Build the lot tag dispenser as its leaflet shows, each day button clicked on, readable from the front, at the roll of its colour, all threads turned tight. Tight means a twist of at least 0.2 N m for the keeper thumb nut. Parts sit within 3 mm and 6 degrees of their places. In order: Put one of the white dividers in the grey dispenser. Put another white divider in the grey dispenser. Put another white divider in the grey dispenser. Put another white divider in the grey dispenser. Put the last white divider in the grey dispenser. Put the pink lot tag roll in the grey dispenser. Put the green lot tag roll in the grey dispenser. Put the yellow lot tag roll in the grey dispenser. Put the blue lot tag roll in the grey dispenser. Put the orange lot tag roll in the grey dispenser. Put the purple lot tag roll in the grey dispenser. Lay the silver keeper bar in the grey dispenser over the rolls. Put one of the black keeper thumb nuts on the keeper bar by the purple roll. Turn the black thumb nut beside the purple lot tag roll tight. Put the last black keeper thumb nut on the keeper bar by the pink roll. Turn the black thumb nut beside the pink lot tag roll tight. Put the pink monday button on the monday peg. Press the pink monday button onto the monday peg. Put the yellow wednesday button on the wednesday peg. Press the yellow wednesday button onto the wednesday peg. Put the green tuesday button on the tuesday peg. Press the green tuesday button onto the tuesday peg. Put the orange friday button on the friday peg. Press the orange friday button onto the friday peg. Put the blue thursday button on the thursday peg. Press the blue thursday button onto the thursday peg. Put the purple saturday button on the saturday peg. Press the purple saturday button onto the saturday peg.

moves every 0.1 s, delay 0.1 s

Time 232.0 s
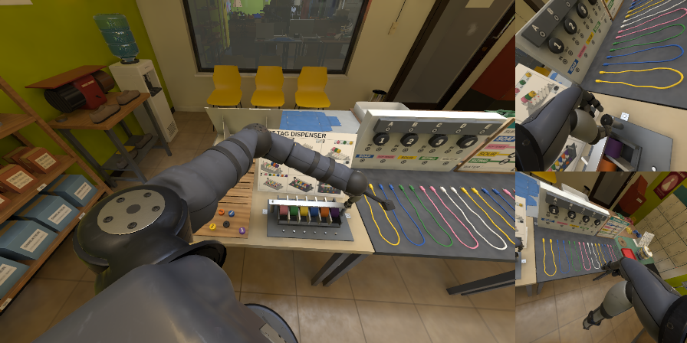C546 R632545266500600500572500569096t515488623i521606624m504606625r487607622l472604602e623535178 L593644347502600502429503429022t515476625i514423625m506456574r490460565l479461559e499570346 E546545

L501499499501482500500i501511501
R502500496 L502499499501482501500i501511500
L501499501500482501500
L499500502500482500500
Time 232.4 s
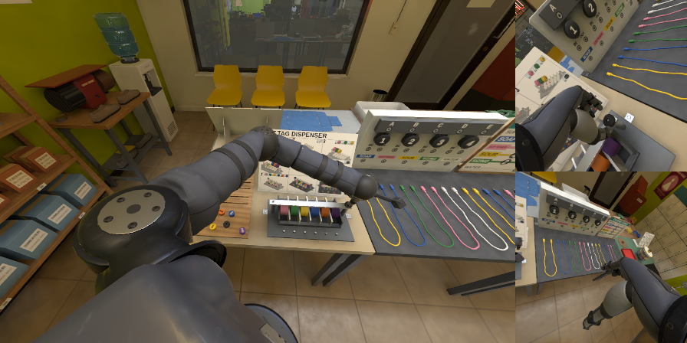C546 R632545266500600500572500569096t515488623i521606624m504606625r487607622l472604602e623535178 L593643347502600503450503413022t515477625i515426626m506456574r490460566l479461560e505571343 E546545

R498500502 L498500503500482500500
R499500502 L498500503500482500500i500501500e514501491
L499500502500482501500
L500499501500482501500
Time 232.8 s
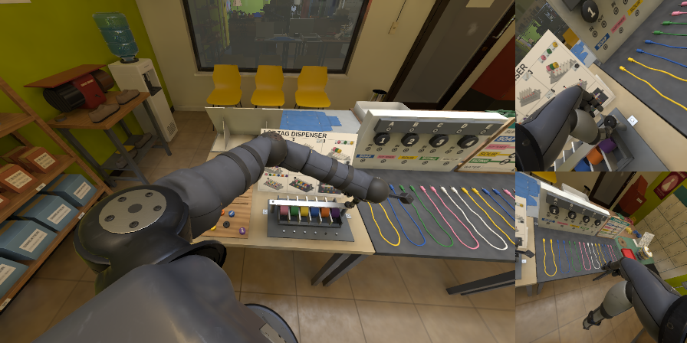C546 R632545266500600500572500569096t515488623i521606624m504606625r487607622l472604602e623535178 L593643348501600503475503403021t515477625i515428625m506456574r490460566l479461560e510573339 E546545

L499500501500482500500
L499499502500482500500
L499500502500482501500
L499500502500482501500
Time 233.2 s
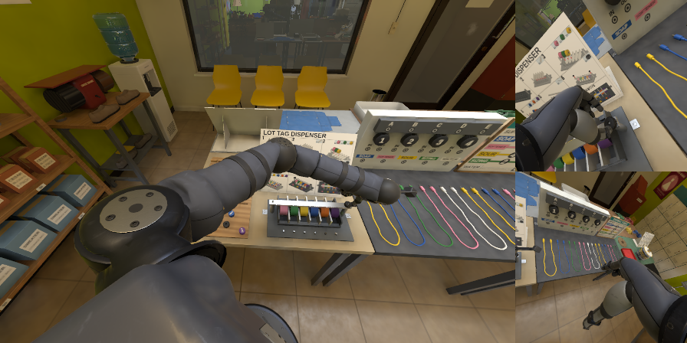C546 R632545266500600500572500569096t515488623i521606624m504606625r487607622l472604602e623535178 L593643349500600503502503400020t515477625i515428625m506456574r490460566l479461560e516575335 E546545

L499502502501483500500
L500507501501489500500
L500511500
L499510500500499500500
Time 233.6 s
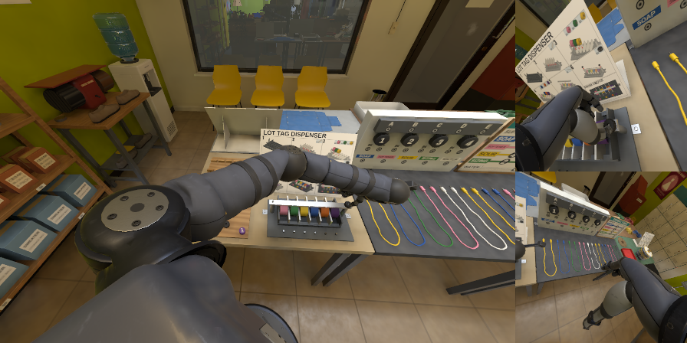C546 R632545266500600500572500569096t515488623i521606624m504606625r487607622l472604602e623535178 L593644350499600503524503403020t515477625i515428625m506456574r490460566l479461560e521577330 E546545

hold
L499509502t501502500
Lt501503500
hold
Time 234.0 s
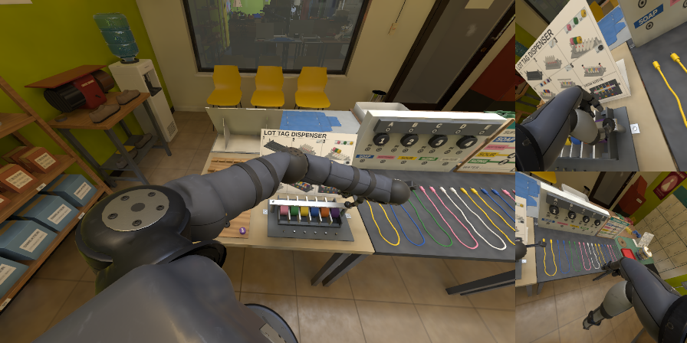C546 R632545266500600500572500569096t515488623i521606624m504606625r487607622l472604602e624535179 L593644350500600503526503403019t514476624i515428625m506456574r490460566l479461560e522577329 E546545

Lt502503501
hold
hold
L499501500t502503501
L500495498t503503502e500493502
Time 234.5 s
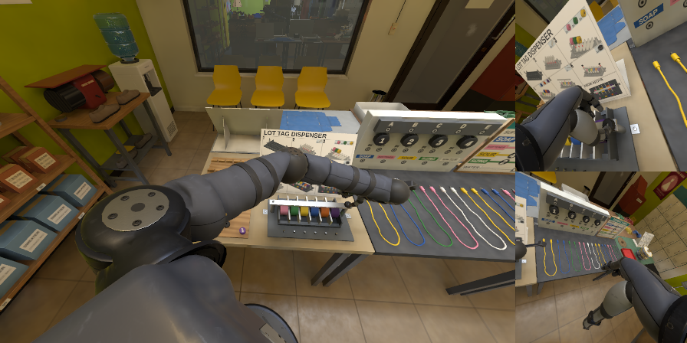C546 R632545266500600500572500569096t515488623i521606624m504606625r487607622l472604602e623535179 L593644350499600502526502403020t514477624i515428625m506456574r490460566l479461560e522577329 E546545

L503494494t502504501
L504496490t500501500
L502498491t499498499
hold
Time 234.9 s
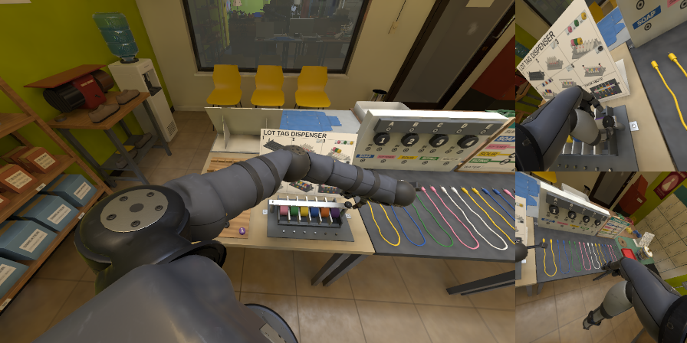C546 R632545266500600500572500569096t515488623i521606624m504606625r487607622l472604602e623535178 L594643347499600503525503403023t517480625i515428625m506456574r490460566l479461560e522575329 E546545

Lt499498500
hold
hold
hold
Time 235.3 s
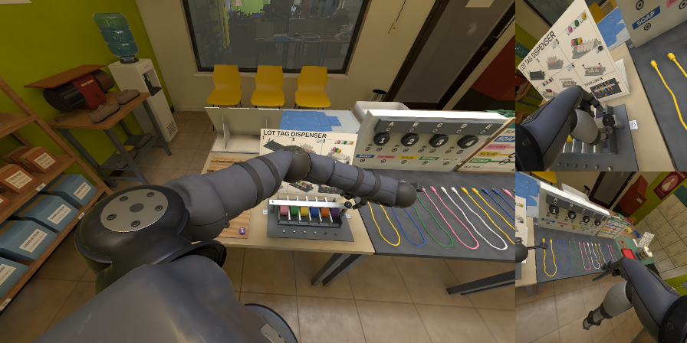C546 R632545266500600500572500569096t515488623i521606624m504606625r487607622l472604602e623535178 L594643346499600503525503403021t515478625i515428625m506456574r490460566l479461560e523576328 E546545

hold
L500504500500501500500
L500508500
L500509500
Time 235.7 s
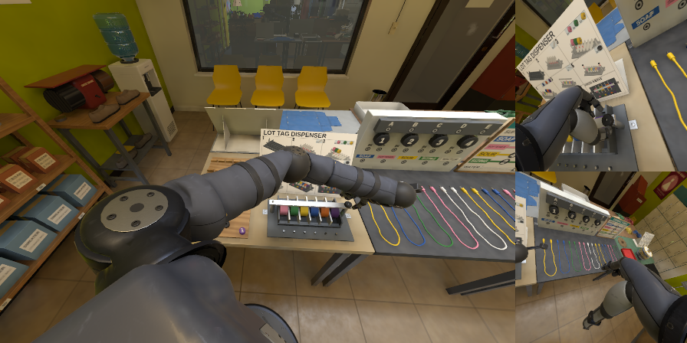C546 R632545266500600500572500569096t515488623i521606624m504606625r487607622l472604602e623535178 L594644347499600503525503403021t515478625i515428625m506456574r490460566l479461560e523576328 E546545

L500507500
hold
hold
L500500500
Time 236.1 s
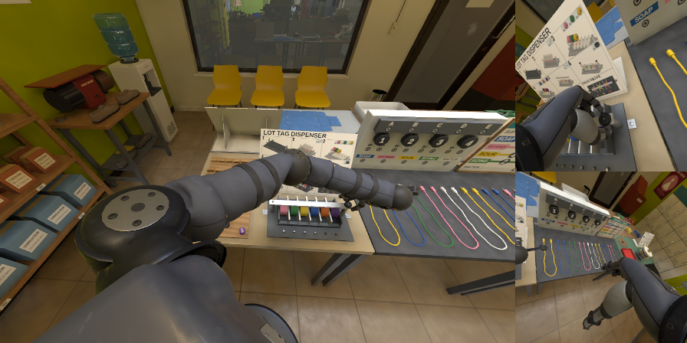C546 R632545266500600500572500569096t515488623i521606624m504606625r487607622l472604602e623535178 L594646346499600503524503403021t515478625i515428625m506456574r490460566l479461560e523577328 E546545

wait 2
L499501500t500496500i500504500
L499502500t500495500
Lt500495500i500505500
L500501500t500495500i500505500
Lt500498500i500505500
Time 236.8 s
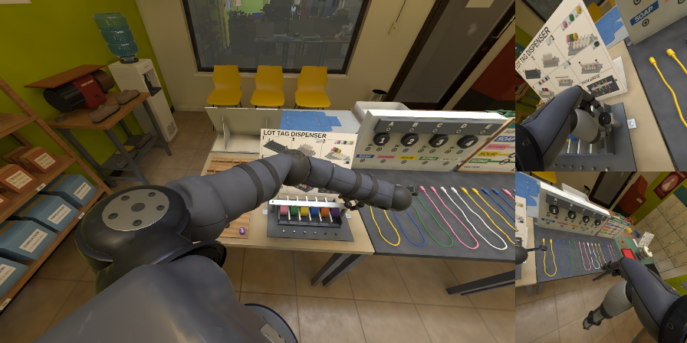C546 R632545266500600500572500569096t515488623i521606624m504606625r487607622l472604602e623535178 L594647346499600503524503403015t516474625i515432625m506456574r490460566l479461560e523578327 E546545

Li500501500
Lt501485495i502514495m500500499r500500499l500500499
Lt503471489i505528489m500500497r500500497l501500497
Lt504462482i506536482
Li504535483m500500497r500500497
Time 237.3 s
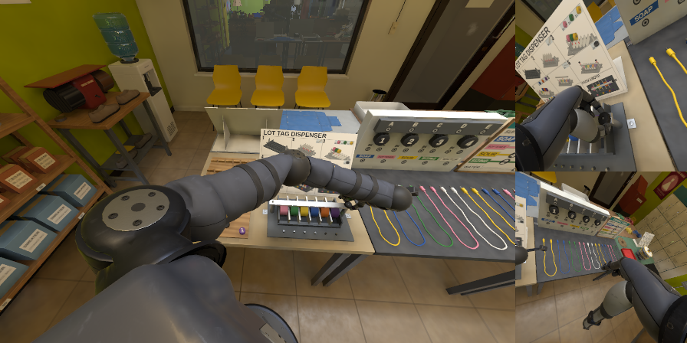C546 R632545266500600500572500569096t515488623i521606624m504606625r487607622l472604602e623535178 L594647346499600503524503403011t515471624i517435625m506456573r490460565l479461559e523578327 E546545

Lm500500497r500500497l501500497
Lt506464484m500500497
Lm500500497r500500497
Lt508464483m500500497r500499497l500500498
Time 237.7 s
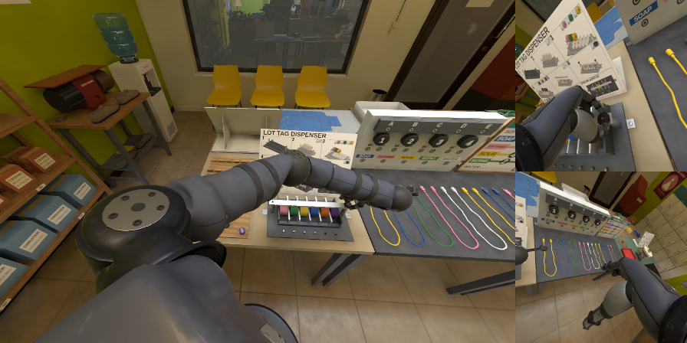C546 R632545266500600500572500569096t515488623i521606624m504606625r487607622l472604602e623535178 L594647346499600503524503403009t513470624i517435625m506456569r490460561l479461555e523578327 E546545

hold
Lm500500497r500499497l500499498
hold
L499500500500503500500
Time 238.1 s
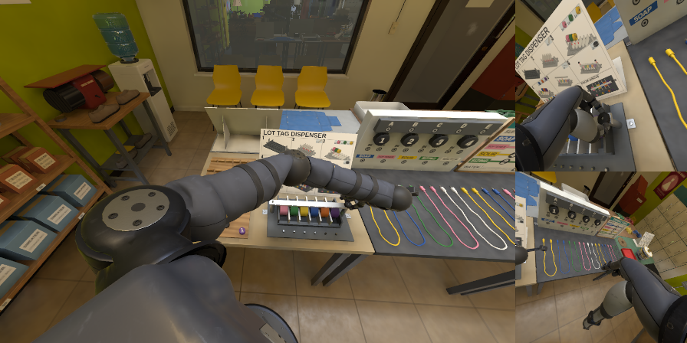C546 R632545266500600500572500569096t515488623i521606624m504606625r487607622l472604602e623535178 L594647346499600503524503403010t514470624i517435625m506456565r490459558l479460552e523578327 E546545

L498500500500509500500t508464483m500499498r499499499l500499499
L498499500500513500500
L498500500500514500500
L499500500500514500500r500498499l500499499
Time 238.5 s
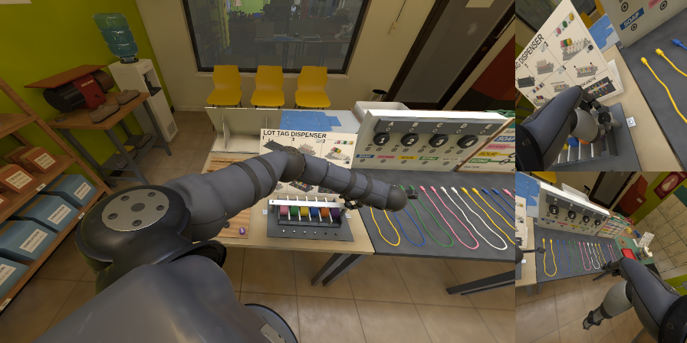C546 R632545266500600500572500569096t515488623i521606624m504606625r487607622l472604602e623535178 L593647346499600503511503401010t517470624i516435625m506455563r490458556l479459551e520577330 E546545

L499499500500514500500
L499500500500511500500
hold
Lt500465483
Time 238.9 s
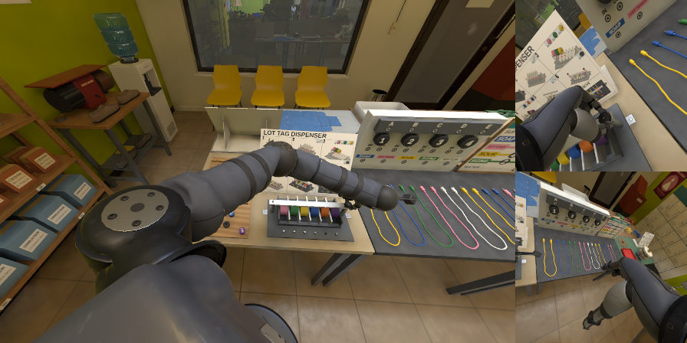C546 R632545266500600500572500569096t515488623i521606624m504606625r487607622l472604602e623535178 L593647346499600503493503400010t521470624i516435625m506455563r490457556l478458551e515577334 E546545

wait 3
Lt498465484
L501500500
hold
hold
L500500500500505500500e497495504
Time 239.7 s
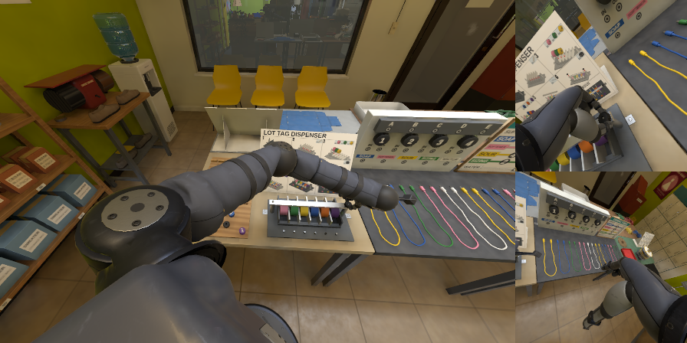C546 R632545266500600500572500569096t515488623i521606624m504606625r487607622l472604602e623535178 L593647346499600503493503400010t520469624i515435625m506455563r490457556l478458551e515577334 E546545

L500500500500510500500
L500500500500512500500
L500500500500511499500t497466484i507535483
L500500500500508499500
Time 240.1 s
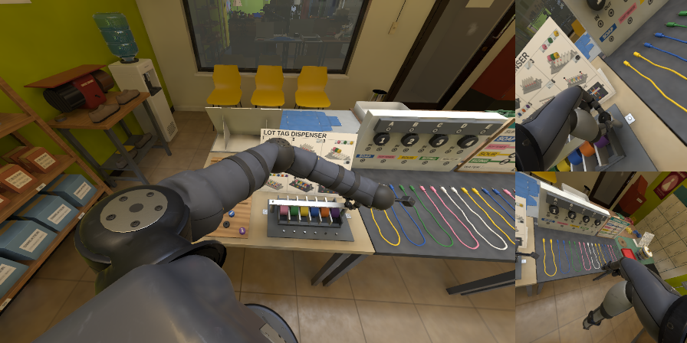C546 R632545266500600500572500569096t515488623i521606624m504606625r487607622l472604602e623535178 L593647346500600503482503402009t521469624i515435625m506455563r490457556l478458551e513575337 E546545

hold
Lt494466484i507535482
hold
hold
L500500500500504500500t493466484
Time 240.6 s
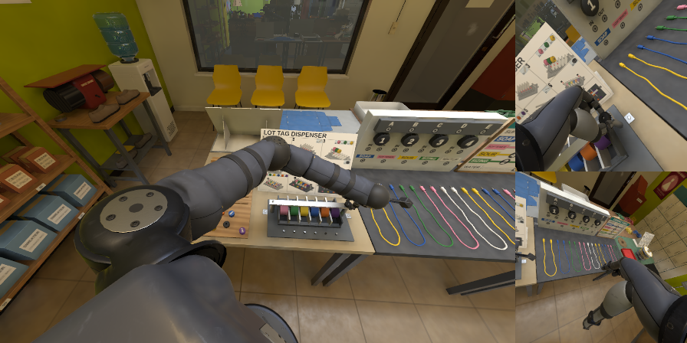C546 R632545266500600500572500569096t515488623i521606624m504606625r487607622l472604602e623535178 L593647347501600503476503403009t522469624i515435625m506455563r490457556l478458551e511575338 E546545

L500500500500508500500
L500499500500510500500
L500499500500510500500t491466484i507536482
L500500500500507500500
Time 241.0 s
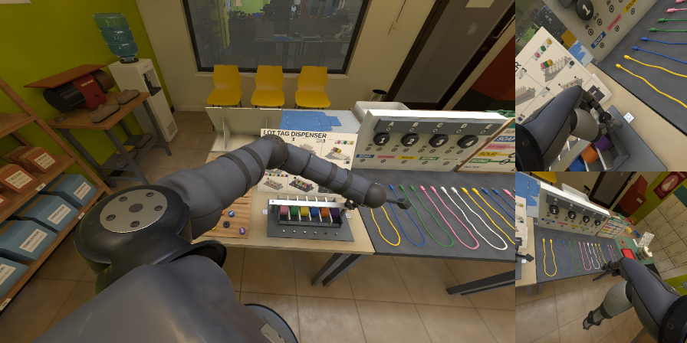C546 R632545266500600500572500569096t515488623i521606624m504606625r487607622l472604602e623535178 L593647347501600503468503405009t522469624i515435625m506455563r490457556l478458551e509574339 E546545

hold
hold
L500499500t497474490i505528488
L500498500t496491497i502510497
L501496500t500501500i500499500
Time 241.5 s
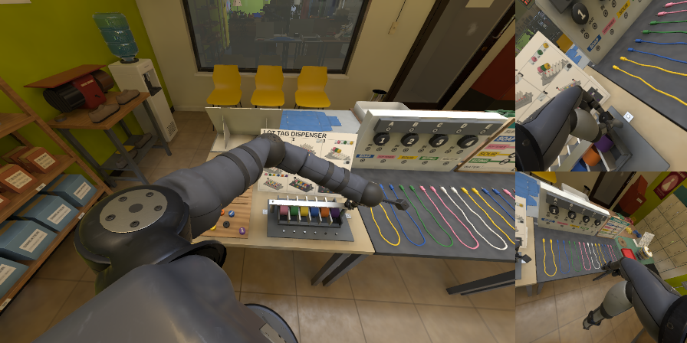C546 R632545266500600500572500569096t515488623i521606624m504606625r487607622l472604602e623535178 L593647347501600503463503407010t523469624i516435625m506455563r490457556l478458551e508574340 E546545

L501493499t498502500i499498500
L500481499t499503500i500497500
L497471500500500500500t499504500i500497500e496481507
L485465499500496500500t497507500i500495500m500501505r500502504l500501504
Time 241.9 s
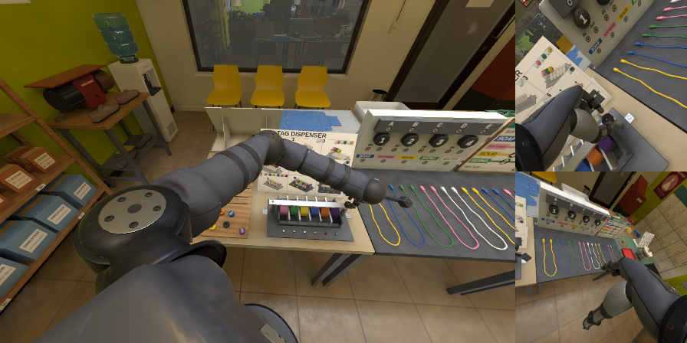C546 R632545266500600500572500569096t515488623i521606624m504606625r487607622l472604602e623535178 L593641346501600503463503407014t522472624i515432625m506455563r490457556l478458551e507572341 E546545

L471466497499493501500t495506500i500497500m500501506r500501503l500501503
L458481496499489501500t494504500i500498500m500500506r500502507l501502506
L449498496499487501500m500500506r500501504l500501503
L445509495500486501500m500500505r500500504e469503512
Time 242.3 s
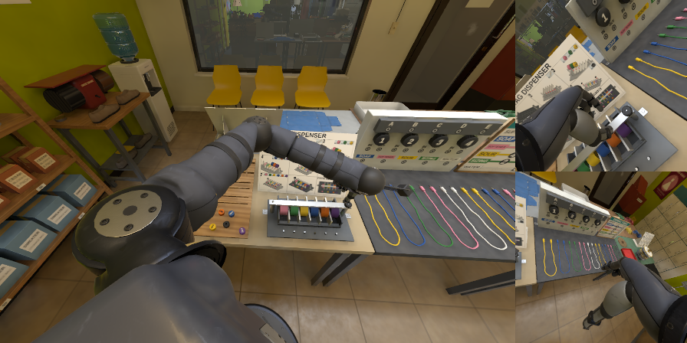C546 R632545266500600500572500569096t515488623i521606624m504606625r487607622l472604602e623535178 L580631345501600502474503403022t517478624i515428625m506456569r490459561l478460555e500565347 E546545

L445511495500485501500m500501504r500500502l500500502e470504510
L445512494499485501500m500500502r500500502e469508508
L445512494499486501500m500500502r500500502e467508507
L444512495499486501500r500500502l501500502e468507505
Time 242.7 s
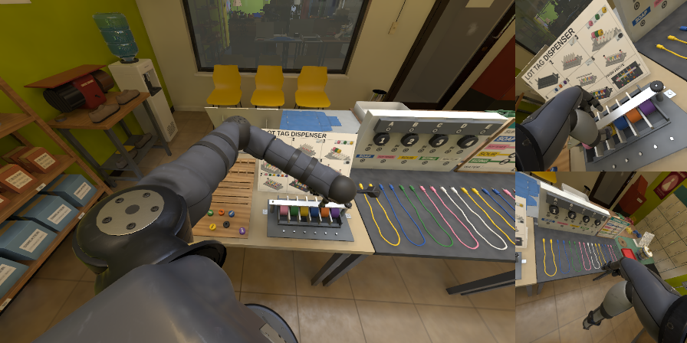C546 R632545266500600500572500569096t515488623i521606624m504606625r487607622l472604602e623535178 L557635343500600502495502400022t516479624i515428625m506457573r490459564l478460558e487568351 E546545

L444512495499485501500r500501501e467507504
L445512495499485500500t499500500r500501501e464507503
L445511495500485500500
L445511495500486501500
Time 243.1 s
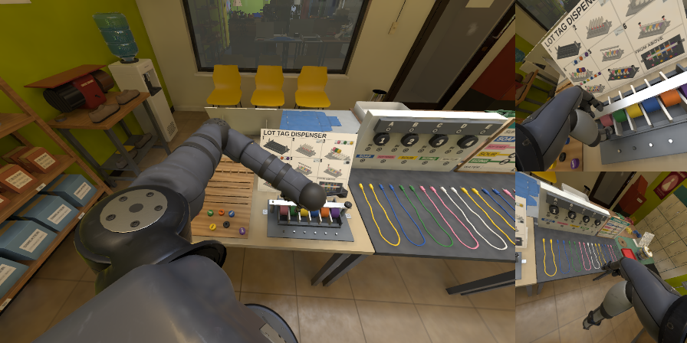C546 R632545266500600500572500569096t515488623i521606624m504606625r487607622l472604602e623535178 L533640341501600501516501401022t515479624i515428625m506457574r490460566l479461559e472570353 E546545

L445511494499486501500
L445511494499486501500
L445511495500486501500e462499495
L446511495500486500500e461496493
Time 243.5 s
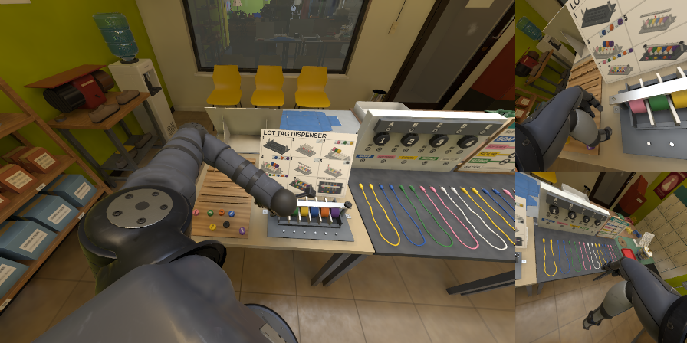C546 R632545266500600500572500569096t515488623i521606624m504606625r487607622l472604602e623535178 L510644338500600501536501407022t515479624i515428625m506457574r490460566l479460559e455573352 E546545

L446510495499485500500e459495490
L446510494499485500500e458494488
L446512494499486500500e460492486
L450517495500487500500
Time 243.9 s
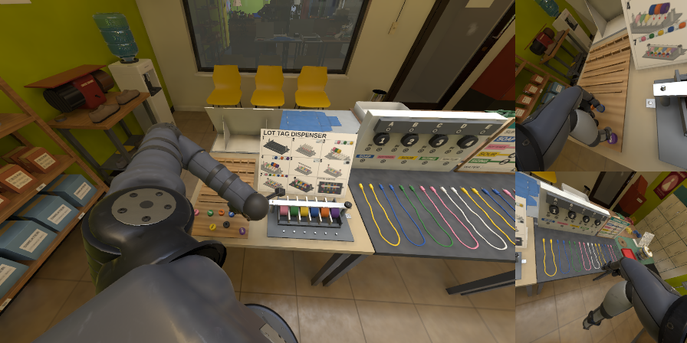C546 R632545266500600500572500569096t515488623i521606624m504606625r487607622l472604602e623535178 L487649336500600500555500417022t515479624i515428625m506457574r490460566l479460559e437571348 E546545

L456522496500489501500
L469528497499492501500
L483530499500495500500
L493526499500498500500
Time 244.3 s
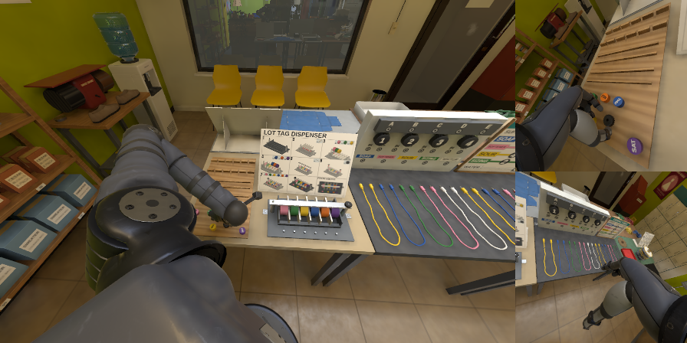C546 R632545266500600500572500569096t515488623i521606624m504606625r487607622l472604602e623535178 L470659335500600500567500425022t515479624i515428625m506457574r490460566l479460559e426569343 E546545

L498518500
L500509500
hold
L500501499
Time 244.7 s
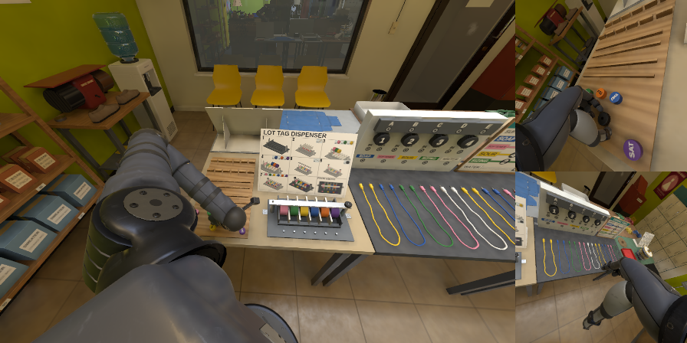C546 R632545266500600500572500569096t515488623i521606624m504606625r487607622l472604602e623535178 L469665335500600500567500426022t515479624i515428625m506457574r490460566l479460559e428573343 E546545

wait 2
Lt500493500i500507500
Lt500489500i500511500
hold
Lt500499500i500505499
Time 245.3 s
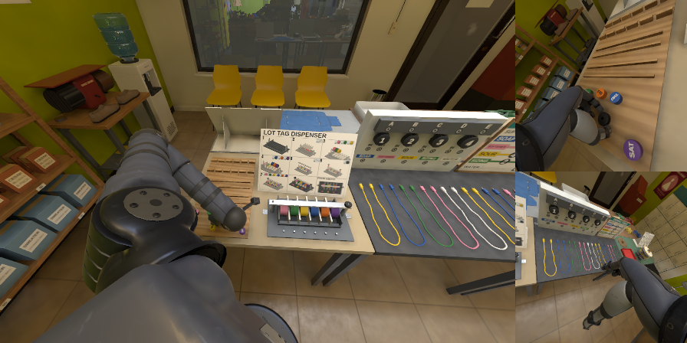C546 R632545266500600500572500569096t515488623i521606624m504606625r487607622l472604602e623535178 L469665335500600500567500426016t515474624i515429626m506457574r490460566l479460559e428573344 E546545

Lt501496499i502510498m500500498r500500498l500500498
Lt501492498i502513497m500500497r500500497
L504495499t501492498l501500497
L509484501499502500500m500500497r500500497
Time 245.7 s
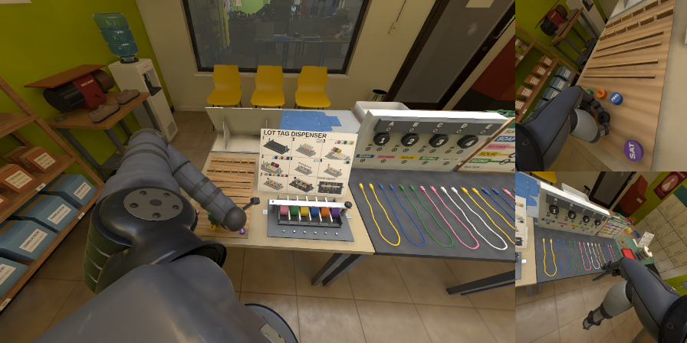C546 R632545266500600500572500569096t515488623i521606624m504606625r487607622l472604602e623535178 L469665335499600500567501426011t515470624i515432626m506456573r490460564l479460558e428573344 E546545

L519474507500503500500t500492498m500500497r500500497l501500498
L532472511500505500500t501491498m500500497l500500498
L541475514500507500500m500500497r500500497l500500498e522497511
L545477515500508500500m500500497l500500498e528497513
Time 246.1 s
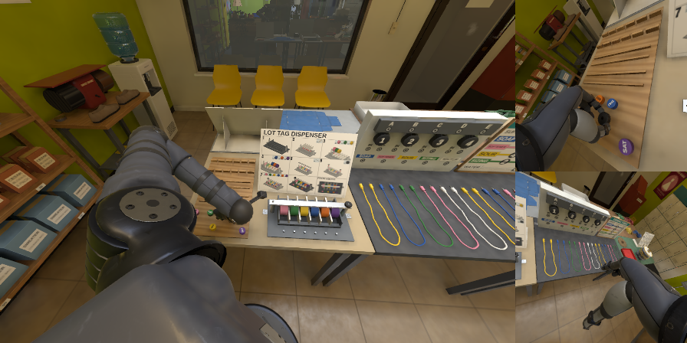C546 R632545266500600500572500569096t515488623i521606624m504606625r487607622l472604602e623535178 L477656337500600500564500423011t515471624i515434626m506456569r490460561l479460555e430571345 E546545

L547478516500507500500
L547479516500507500500m500500497r500499497l500499498
L546479516500507500500
L544480515500508500500
